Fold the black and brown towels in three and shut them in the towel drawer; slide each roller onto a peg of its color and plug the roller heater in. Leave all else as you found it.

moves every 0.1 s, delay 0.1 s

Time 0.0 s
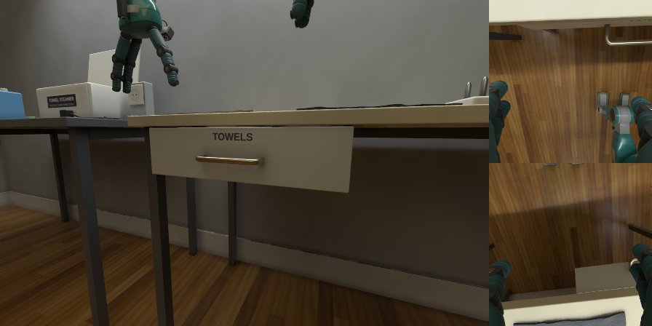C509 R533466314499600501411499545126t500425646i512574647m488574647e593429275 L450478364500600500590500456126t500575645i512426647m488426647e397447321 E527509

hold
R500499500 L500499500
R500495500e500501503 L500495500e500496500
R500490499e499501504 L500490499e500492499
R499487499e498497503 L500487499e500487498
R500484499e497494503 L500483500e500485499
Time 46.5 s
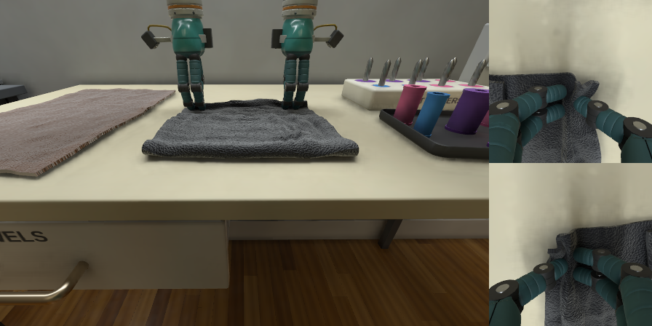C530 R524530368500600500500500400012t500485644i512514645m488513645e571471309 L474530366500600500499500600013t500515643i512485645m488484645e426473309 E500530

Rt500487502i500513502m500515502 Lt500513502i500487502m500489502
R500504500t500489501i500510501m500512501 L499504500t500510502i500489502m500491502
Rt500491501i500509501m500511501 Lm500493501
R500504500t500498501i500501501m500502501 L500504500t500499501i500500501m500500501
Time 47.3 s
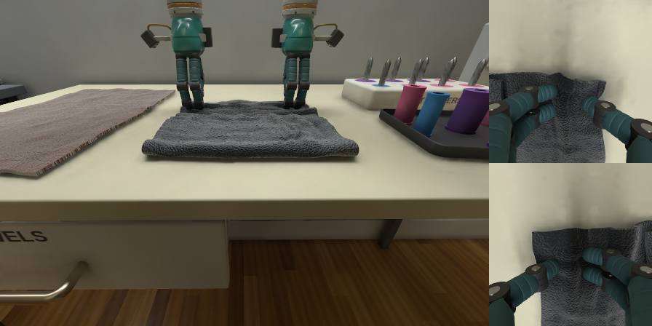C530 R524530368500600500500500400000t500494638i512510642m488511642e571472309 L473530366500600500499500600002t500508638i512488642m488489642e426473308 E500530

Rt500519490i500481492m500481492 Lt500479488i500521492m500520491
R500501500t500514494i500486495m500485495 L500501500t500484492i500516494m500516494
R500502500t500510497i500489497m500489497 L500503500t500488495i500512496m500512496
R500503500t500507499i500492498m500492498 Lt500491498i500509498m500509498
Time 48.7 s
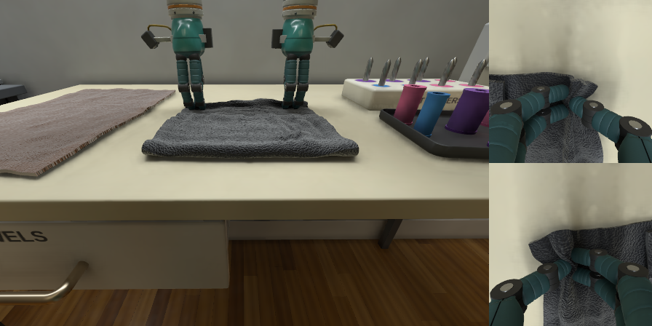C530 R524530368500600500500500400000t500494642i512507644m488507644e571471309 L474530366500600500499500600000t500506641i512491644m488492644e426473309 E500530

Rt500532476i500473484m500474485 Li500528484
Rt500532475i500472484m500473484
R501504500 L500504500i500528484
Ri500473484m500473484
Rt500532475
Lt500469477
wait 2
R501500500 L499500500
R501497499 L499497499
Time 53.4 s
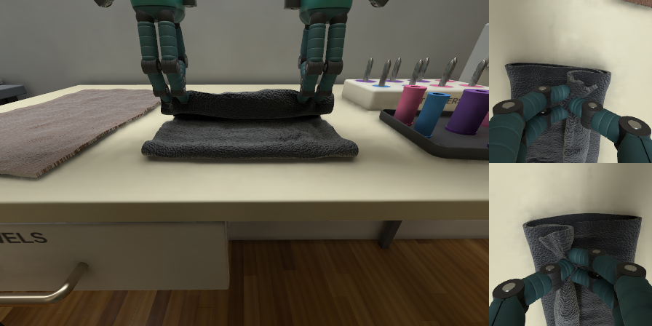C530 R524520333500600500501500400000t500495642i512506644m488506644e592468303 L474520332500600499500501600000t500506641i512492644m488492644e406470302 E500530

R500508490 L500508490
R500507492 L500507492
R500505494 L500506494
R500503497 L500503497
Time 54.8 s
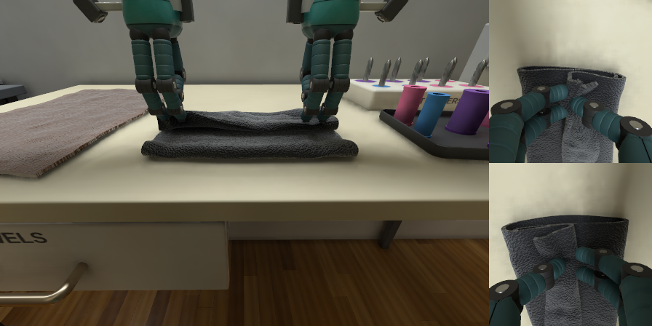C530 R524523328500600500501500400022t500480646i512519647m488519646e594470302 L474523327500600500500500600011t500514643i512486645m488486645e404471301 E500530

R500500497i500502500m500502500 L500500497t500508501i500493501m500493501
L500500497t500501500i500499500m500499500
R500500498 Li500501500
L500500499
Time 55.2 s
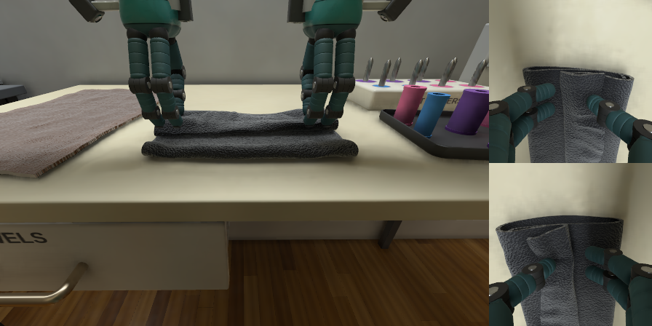C530 R524523327500600500501500400031t500476645i512523647m488523647e594470302 L474523326500600500500500600032t500525645i512476646m488476647e404471301 E500530

hold
hold
hold
R500500498 L500500498
R500500495 L500500495
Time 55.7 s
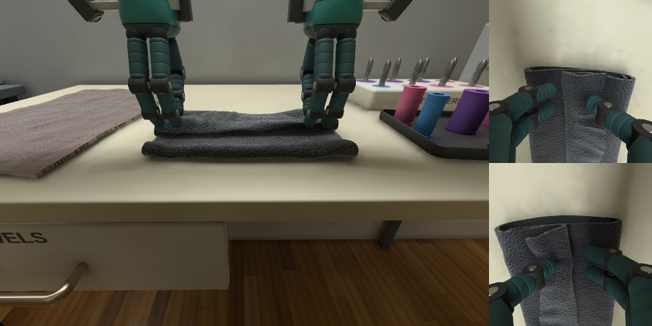C530 R524523326500600500501500400031t500476645i512523647m488523647e594470302 L474523325500600500500500600030t500524645i512477646m488477647e404471301 E500530

R500500492 L500500492
R500500490 L500500490
R500499489e502496499 L500499489
R500499488 L500499489
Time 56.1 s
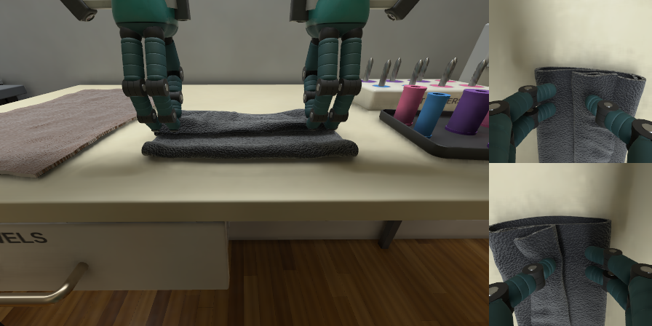C530 R524523322500600500501500400031t500476645i512523647m488523647e596470301 L474523321500600500500500600030t500524645i512477646m488477647e403472300 E500530

R500498489 L500498489499499500500
R500498489499501499500 L500498489
R500497489 L500497489
R500497490500500500500 L500497489
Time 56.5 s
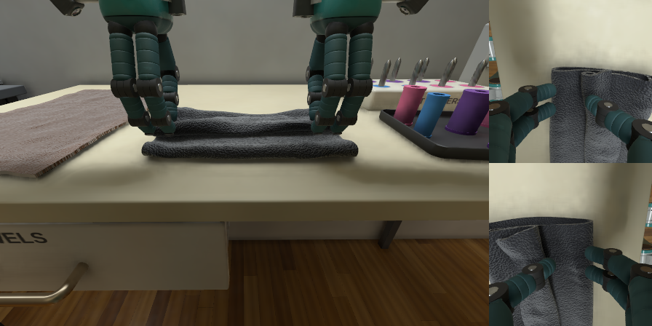C530 R524522317501600499500499400031t500476645i512523647m488523647e596469301 L474522316500600500499500600030t500524645i512477646m488477647e402471299 E500530

R500497492 L500497491
R500499494 L500498494
R500499497
hold
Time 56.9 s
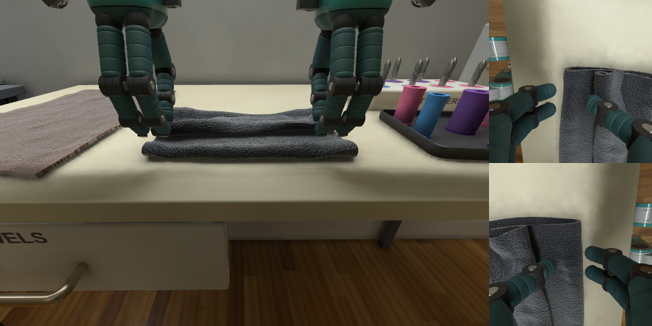C530 R524521314500600500500500400031t500476645i512523647m488523647e597469301 L474521313500600500499500600030t500524645i512477646m488477647e401471299 E500530

R500500500
hold
Rt500498501i500502500m500502500 Lt500502500i500498500m500498500
R500499503499500500500 L501499502499501501500
R500498506497500500500t500496500i500504500m500504500 L501498504497501501500t500504500i500496500m500496500
R500497510495500500500t500496500i500504500m500504500 L501497507495500500500t500504500i500496500m500496500
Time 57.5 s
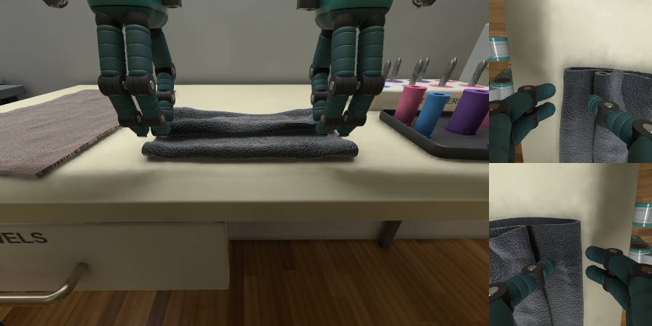C530 R524521315501600498500498400034t500474646i512525647m488525647e596469301 L474521314499600498500502600033t500526645i512475646m488475647e402471300 E500530

R501496513494500500500 L501496509494500500500t500504500i500496500m500496500
R501495514493500500500t500494500i500506500m500506500 L501495510494500500500t500506500i500494500m500494500
R501495513493500500500t500497500i500504500m500504500 L502495510493500500500t500504500i500496500m500496500
R500496513493500500500t500493500i500507500m500507500 L502495510493500500500t500507500i500493500m500493500
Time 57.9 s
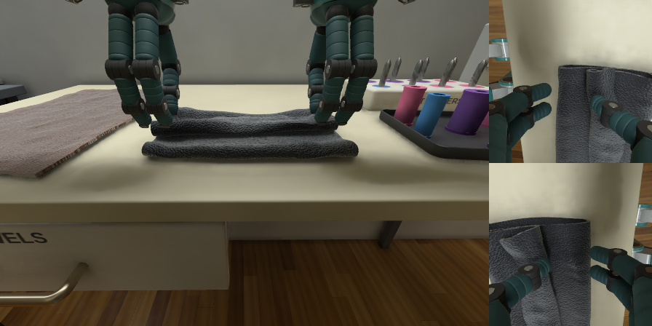C530 R524519320501599489500489401044t500469646i512530647m488530647e594468302 L475519318500599489499511599045t500532645i512470647m488470647e405470301 E500530

R501496514494500500500t500497500i500503500m500503500 L501496510494501500500t500503500i500496500m500496500
R501498514495500500500t500494500i500506500m500506500 L500498510495501500500t500506500i500494500m500494500
R500500513497500500500 L501500510496500500500
R500503512498500500500 L501503510t500503500
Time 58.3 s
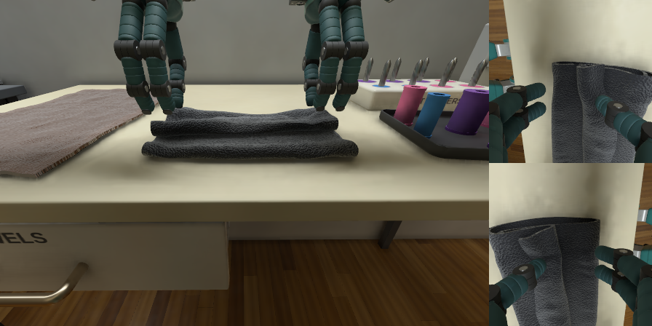C530 R524518326500598480500480402055t500463646i512535647m488535647e590469304 L475518322500598480500520598056t500537645i512464646m488464647e409471303 E500530

R500505512t500498500 L500505510
R500506512 L500506510
R500508511 L500508509
R500511506 L500510506
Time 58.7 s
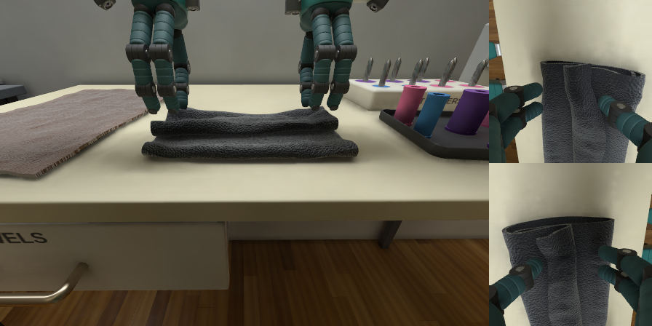C530 R524520331500598479500479402059t500461646i512538647m488537647e588470305 L475520326500598479500521598059t500539645i512463646m488462647e411472304 E500530

R500512501 L500512501
R500510496 L500511496
R500509492 L500509492
R500505489e506499498 L500504490
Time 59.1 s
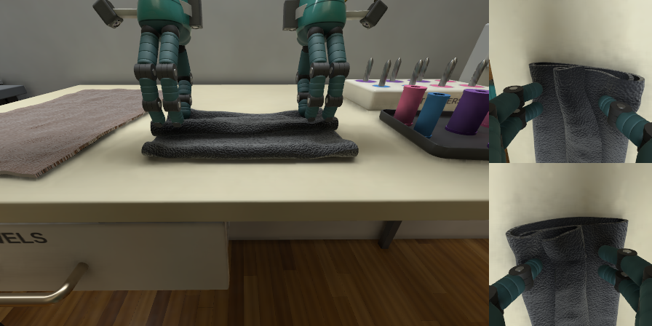C530 R524524331500598479500479402059t500461646i512538647m488538647e588472305 L475524326499598479500521598059t500539645i512462646m488462647e410474303 E500530

R500502487 L500501488
R500499486 L500500487
R501499486 L499499487
R500499487 L500499487
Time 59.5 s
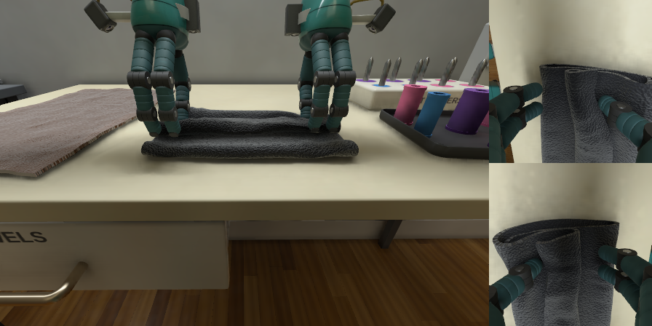C530 R524525325500598479500479402060t500461646i512538647m488538647e591472303 L475525321499598480500520598059t500539645i512462646m488462647e408474302 E500530

R500499487 L500499488
R500498486 L500498488
R500498487 L500498488
R500499490 L500498490
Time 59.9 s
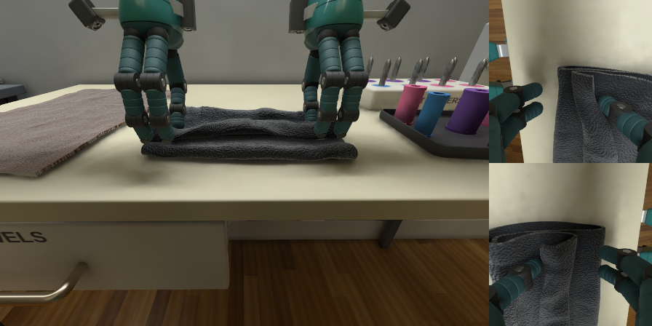C530 R524524319500598479500479402060t500461646i512538647m488538647e593472302 L475525315499598480500520598059t500539645i512462646m488462647e406474301 E500530

R500499492 L500499493
L500500496
R500500499
L500500500
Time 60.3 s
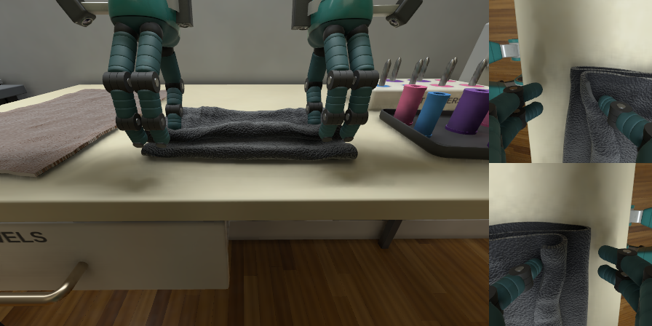C530 R524524317500598479500479402060t500461646i512538647m488538647e594472302 L475524313500598480500520598059t500539645i512462646m488462647e405474301 E500530

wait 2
R500500498 L501499498
R500499495 L501499496
R499498492 L502498494
R499498490 L502498492
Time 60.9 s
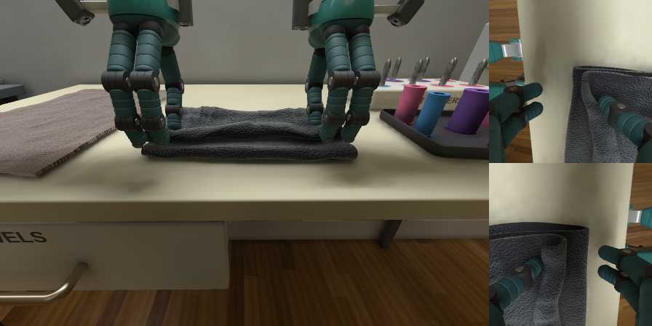C530 R524524316500598479500479402060t500461646i512538647m488538647e594472302 L475524312499598479500521598059t500539645i512462646m488462647e405474301 E500530

R499498489 L502498491
R499498489 L502498491
R498498489501500501500 L502498491
R498498489 L502498492
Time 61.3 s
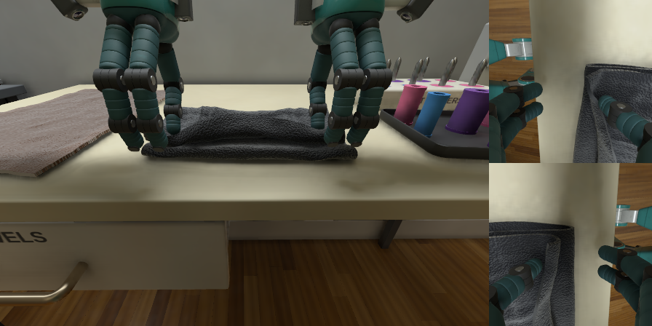C530 R524523311500598479500479402060t500461646i512538647m488538647e595472301 L476523308499598480500520598059t500539645i512462646m488462647e405474301 E500530

R499498489 L502498492
R499498489 L502498491e499496500
R499498489 L502498490
R499498489 L501498491
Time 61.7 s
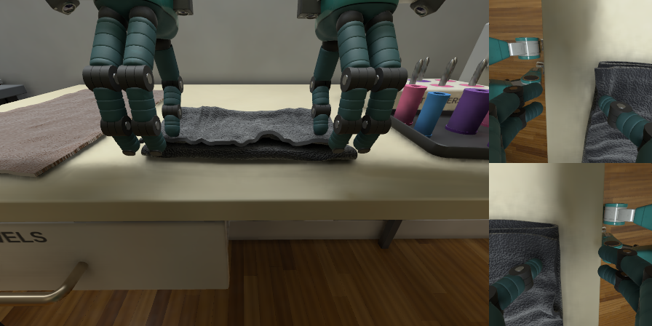C530 R523522306500598480501480402060t500461646i512538647m488538647e596471301 L478522304500598480500520598059t500539645i512462646m488462647e405473301 E500530

R499497489 L501497491
R499495490 L501495492
R499493493 L500493493
R499491494 L500491494
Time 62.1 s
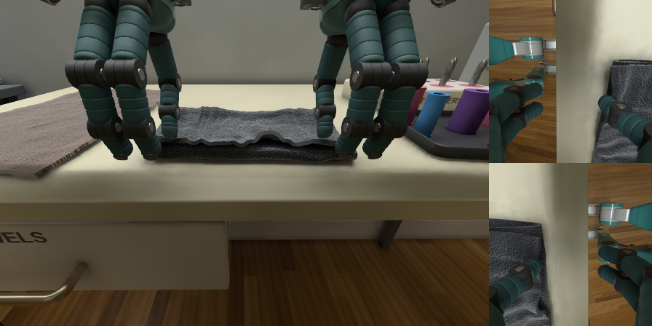C530 R523520301500598480501480402060t500461646i512538647m488538647e596471301 L478520300500598480500520598059t500539645i512462646m488462647e405472301 E500530

R500490495 L500490496
R500490496e501491500 L500490496
R500492497 L500492497
R500494498 L500494498
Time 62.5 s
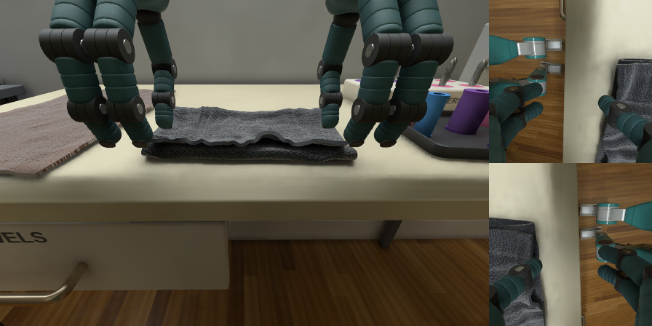C530 R523516299500598480500480402060t500461646i512538647m488538647e597468301 L478516298500598480500520598059t500539645i512462646m488462647e405470301 E500530

R500497499 L500497499
hold
hold
hold
B500502500
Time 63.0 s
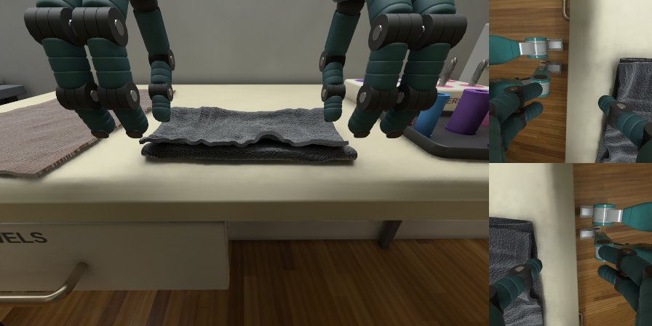C530 R523515299500598480501480402060t500461646i512538647m488538647e597467301 L478515298500598480500520598059t500539645i512462646m488462647e405470301 E500530

B500505500
B500509500
B500513500
B500516500
